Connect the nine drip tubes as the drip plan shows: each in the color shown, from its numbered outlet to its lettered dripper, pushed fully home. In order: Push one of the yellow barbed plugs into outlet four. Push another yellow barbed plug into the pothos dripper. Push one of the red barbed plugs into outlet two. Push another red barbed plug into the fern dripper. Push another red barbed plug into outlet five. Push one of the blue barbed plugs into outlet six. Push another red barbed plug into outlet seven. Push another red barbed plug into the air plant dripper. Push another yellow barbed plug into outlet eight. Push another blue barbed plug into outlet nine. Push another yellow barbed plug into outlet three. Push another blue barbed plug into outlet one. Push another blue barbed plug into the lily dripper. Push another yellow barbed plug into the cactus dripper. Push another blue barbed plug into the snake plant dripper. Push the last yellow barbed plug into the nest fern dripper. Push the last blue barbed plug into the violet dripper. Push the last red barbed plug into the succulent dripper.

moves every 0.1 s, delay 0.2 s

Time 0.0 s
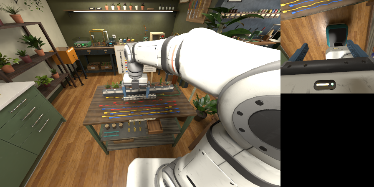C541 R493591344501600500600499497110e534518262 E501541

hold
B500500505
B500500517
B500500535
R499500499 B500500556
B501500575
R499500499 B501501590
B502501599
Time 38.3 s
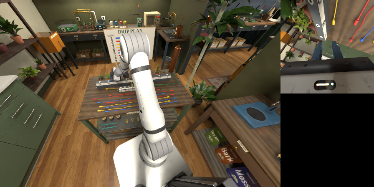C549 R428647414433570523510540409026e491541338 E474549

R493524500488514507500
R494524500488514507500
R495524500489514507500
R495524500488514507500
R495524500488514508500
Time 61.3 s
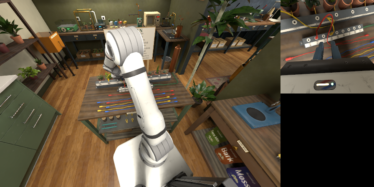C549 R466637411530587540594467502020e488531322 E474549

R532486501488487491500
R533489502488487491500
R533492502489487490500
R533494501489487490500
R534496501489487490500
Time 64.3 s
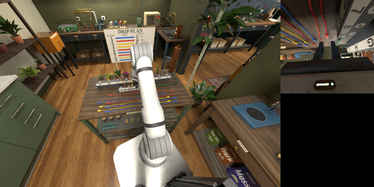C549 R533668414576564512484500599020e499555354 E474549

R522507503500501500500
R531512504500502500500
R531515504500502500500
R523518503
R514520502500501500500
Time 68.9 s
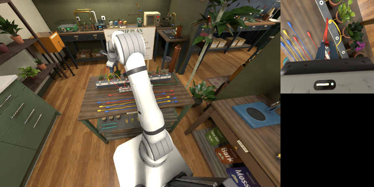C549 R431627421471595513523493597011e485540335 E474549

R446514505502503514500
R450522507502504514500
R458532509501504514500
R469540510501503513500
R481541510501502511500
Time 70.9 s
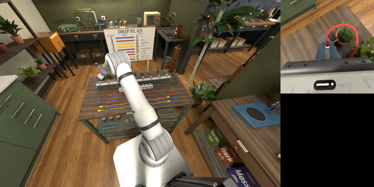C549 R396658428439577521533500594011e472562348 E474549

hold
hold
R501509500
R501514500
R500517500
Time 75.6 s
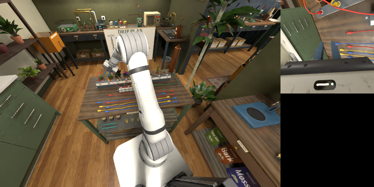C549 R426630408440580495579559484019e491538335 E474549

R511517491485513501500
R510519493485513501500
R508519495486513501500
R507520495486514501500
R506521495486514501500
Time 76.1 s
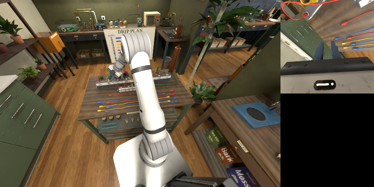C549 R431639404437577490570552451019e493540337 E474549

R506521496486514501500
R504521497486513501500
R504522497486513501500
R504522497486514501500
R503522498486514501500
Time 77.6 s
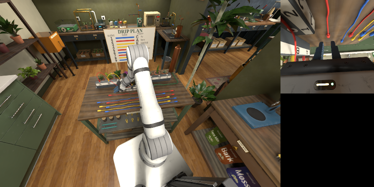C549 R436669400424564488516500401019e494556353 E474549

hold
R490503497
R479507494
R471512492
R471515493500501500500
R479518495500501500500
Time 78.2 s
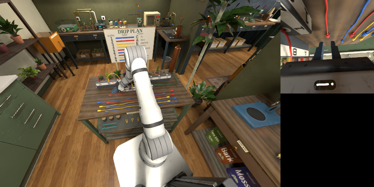C549 R429672398424564488516500401019e490558353 E474549

R488520497
R496517499
R499512500
R500506500
hold
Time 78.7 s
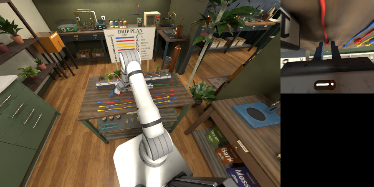C549 R423680397424564488515500401019e485564356 E474549

hold
R500502500500500499480
hold
hold
hold
hold
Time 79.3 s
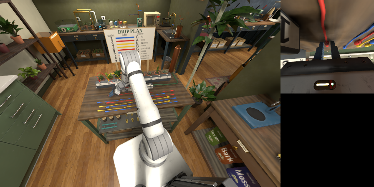C549 R423680397424564488515500401012e485564356 E474549

R500502500
R500495500501500499500
R500483500502499497500
R503469501505496494500
R507459501508493490500
R511456503510492487500
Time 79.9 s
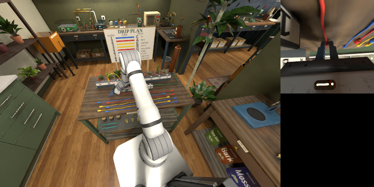C549 R423676397426566489516501401011e486559352 E474549

R514456505511492485500
R517458505511491485500
R518458506511491485500
R520459506511492485500
R522460507511492485500
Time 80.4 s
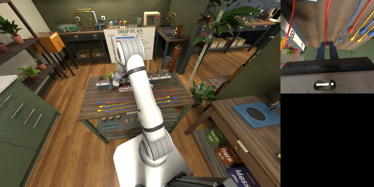C549 R429655399445583493532513406011e489542338 E474549

R525463508511491485500
R529466510511491485500
R533471511511491485500
R536475511511492485500
R539481513510492485500
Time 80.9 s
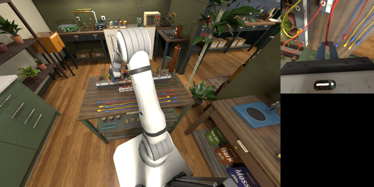C549 R442635404469595504550520416011e493532326 E474549

R541486514510492485500
R543492515511491485500
R544495515511491485500
R543502514511491485500
R542508516511492485500
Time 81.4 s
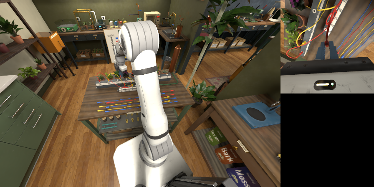C549 R462627410492598519567520428011e498528321 E474549

R539518516511492485500
R535527515511492485500
R528535514511492485500
R520540513512491485500
R513544510511491485500
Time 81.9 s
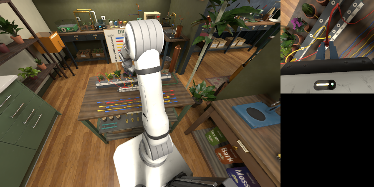C549 R482635418512592538581513442011e499529323 E474549

R508545508511492486500
R504542507509493488500
R501537506507494491500
R500528503504496494500
R500514501
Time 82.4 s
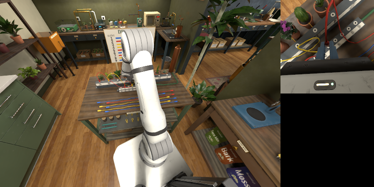C549 R487655423526579555590502456011e493538335 E474549

R500504500
hold
hold
hold
hold
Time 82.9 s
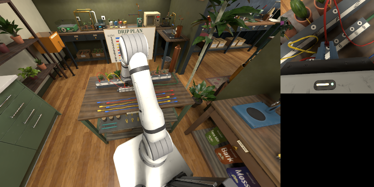C549 R487661424527577558591499458011e491541337 E474549

R500500500501500500500
R500500500
hold
hold
hold
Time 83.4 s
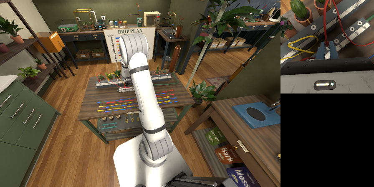C549 R487661424527576559591500458011e491541337 E474549

hold
hold
hold
hold
R500505499
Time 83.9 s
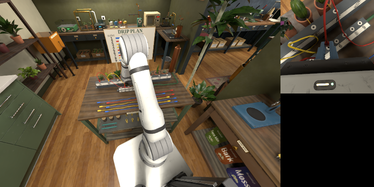C549 R487661424527576559591500458011e491541337 E474549

R501511498
R501515498
R501514499
R500513500
R500511500
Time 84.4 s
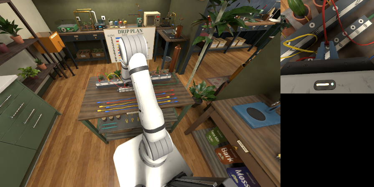C549 R487665423527576559591500458011e490543340 E474549

R500508500
hold
hold
hold
hold
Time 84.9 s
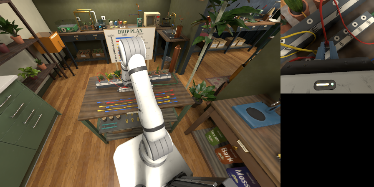C549 R487669423527576559591500458011e489545342 E474549

hold
hold
R500507500
R500512500
R500515500
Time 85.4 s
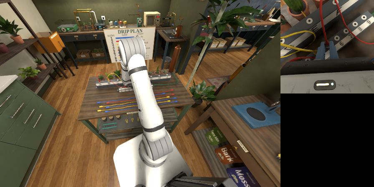C549 R487669423527576559591500458011e489545342 E474549

R500517501
R500513500
R500512500497500501500
R500507500
R500502500
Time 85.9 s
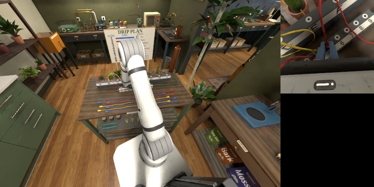C548 R487671424528575561591500458011e488547344 E474549

R500501500
hold
hold
R500501500499500500510
R500501500499500500509
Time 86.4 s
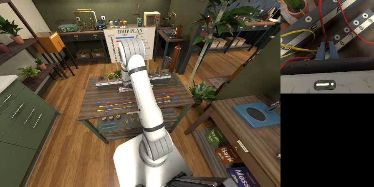C549 R487670423527576559591500458011e489546343 E474549

hold
hold
hold
hold
R497488494
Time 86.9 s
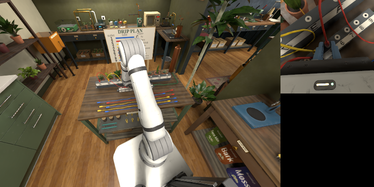C549 R487671423528577558591499458020e489546343 E474549

R495477487500499500500
R494469484496495497500
R496469485491490493500
R498469489488487491500
R501469491488487491500
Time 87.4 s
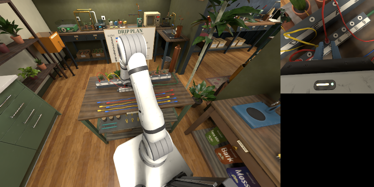C549 R485660418527579556593493464020e490538334 E474549

R505469494488487491500
R508469496487486490500
R510469496487486490500
R513470496487486490500
R517473495487486490500
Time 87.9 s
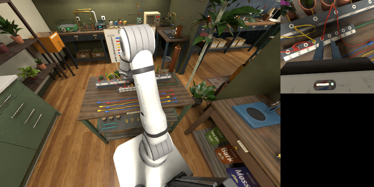C549 R488644415528585544596473490020e496531325 E474549

R521476495487486490500
R524479494488486490500
R527482494488486490500
R529486493488486491500
R530489493488487490500
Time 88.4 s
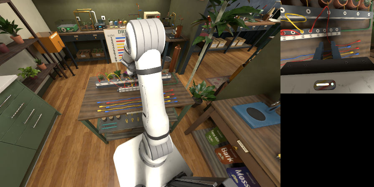C549 R498632412534588533589458521020e502527320 E474549

R531492492488487490500
R531494492487487490500
R532497493487486490500
R532499493488486490500
R531502492488487490500
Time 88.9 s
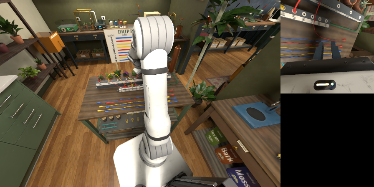C549 R514628408541588522573453550020e506525318 E474549

R531505492488487490500
R530510493488487490500
R528514494488486490500
R526518494488486490500
R523521495488487490500
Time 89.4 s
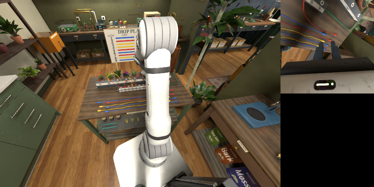C549 R529632404552584515550456575020e509527321 E474549

R520524496488487491500
R517526496488487491500
R515529496488486490500
R512530497488486490500
R510530498488486490500
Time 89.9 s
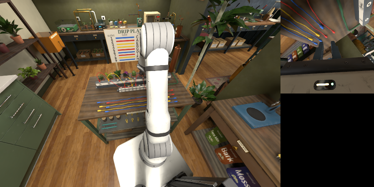C549 R539644402562578511523469592020e510532331 E474549

R508530498488487490500
R507531499488487490500
R506532499488487491500
R506531499488487491500
R505528499489488491500
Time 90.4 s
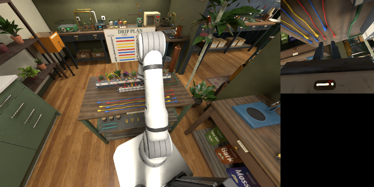C549 R544660401572569510497488599020e507542343 E474549

R503518499493492494500
R501508500
R501500499500499500500
hold
hold
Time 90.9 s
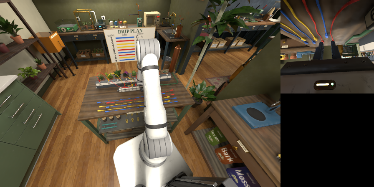C549 R545668401576564512484500599020e506549350 E474549

R513504502500500500496
R527509504
R535515505
R531518505500499501500
R519519502
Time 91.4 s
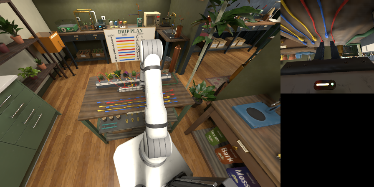C549 R554672402576564512484500599016e511551352 E474549

R508516500
R501510497
R500504496
R500503496
R500503498
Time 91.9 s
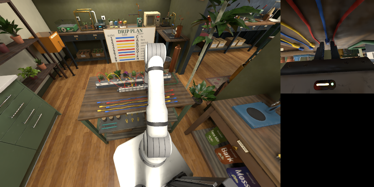C549 R559678402575565513483500599016e515555355 E474549

R500504500
R500504500
hold
hold
R500501500500500500484
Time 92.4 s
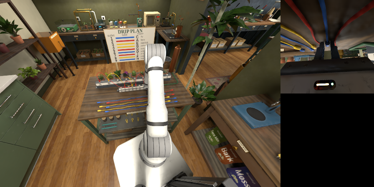C549 R559680401575564513483500599016e515556356 E474549

hold
hold
hold
hold
hold
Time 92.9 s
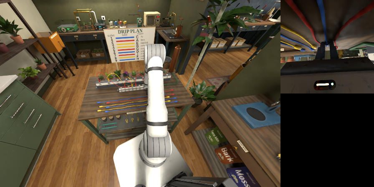C549 R559680401576564513483500599012e515556357 E474549

R500499501
R500489501501501502500
R499475500502503505500
R496463500503505510500
R492458501505507515500
R488458503506508517500
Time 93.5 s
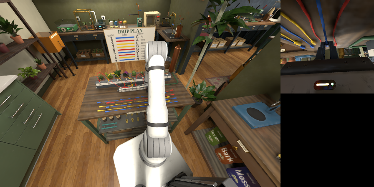C549 R558671401571569512487496599011e516548350 E474549

R486458504506509517500
R484459505505509517500
R482460506505508518500
R481461506505508518500
R479462506506508518500
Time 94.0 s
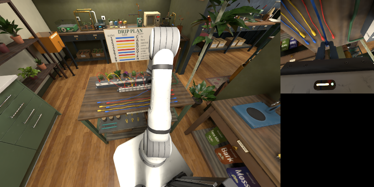C549 R551650403550586511505485599011e518533332 E474549

R475465507505509518500
R471468508505509518500
R467472510505509517500
R464477510506508517500
R461482511506508518500
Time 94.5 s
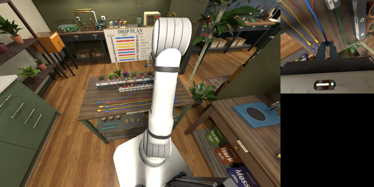C549 R538633407524596514525480595011e518526320 E474549

R460488512506508518500
R459493513505508518500
R458498513505509518500
R458505513505509518500
R460513513506509518500
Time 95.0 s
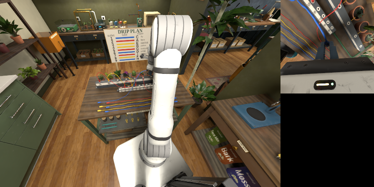C549 R517627414497597523545481587011e517525318 E474549

R465523513506508518500
R471531512506508518500
R478537512506508518500
R484541510505509517500
R490543509505509517500
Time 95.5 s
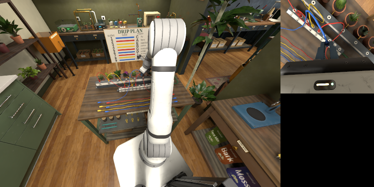C549 R501638421472589535562489578011e516529326 E474549

R493543507505508516500
R497539506505507513500
R499533504503505509500
R500521502502503505500
hold
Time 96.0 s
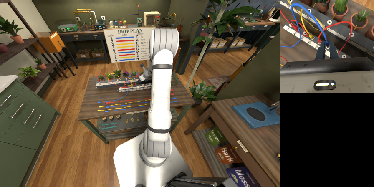C549 R497658424457577546573499569011e519539340 E474549

hold
hold
R500500500
hold
hold
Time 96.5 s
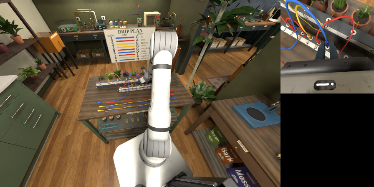C549 R497660425456576547573500568011e519540341 E474549

hold
hold
R500505499
R500510499
R499513499
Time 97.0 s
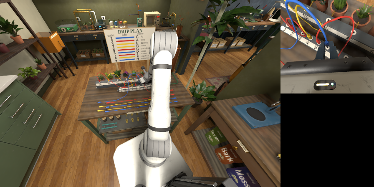C549 R497660425456576547573500568011e519540342 E474549

R499512500
R500512499
R500511500
R500511500
R500509500
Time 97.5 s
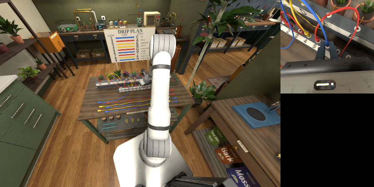C549 R497667424456576547573500568011e519544345 E474549

R500506500
hold
hold
R500502500
hold
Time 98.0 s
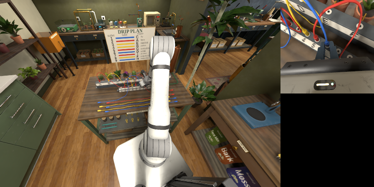C549 R497669424456576548573500568011e519545347 E474549

R500505500
R500510500
R500515500
R500517500
R500516501
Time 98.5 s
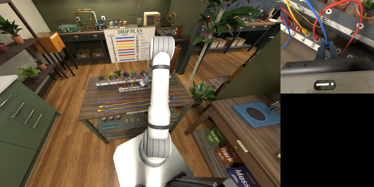C548 R497670425455575548573500568011e520546349 E474549

hold
R500510500
R501505500
R501502500
hold
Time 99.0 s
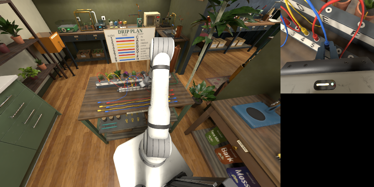C549 R497671425455575549573500568011e520547349 E474549

hold
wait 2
R501502500499500499510
R501502500499500499508
hold
R500500500
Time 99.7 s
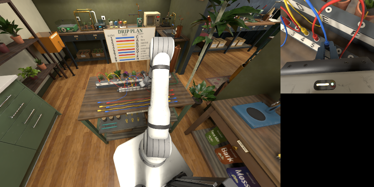C549 R497671424456576547573500568014e520546348 E474549

hold
hold
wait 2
R504489495
R509477490500499499500
R513467487498497494500
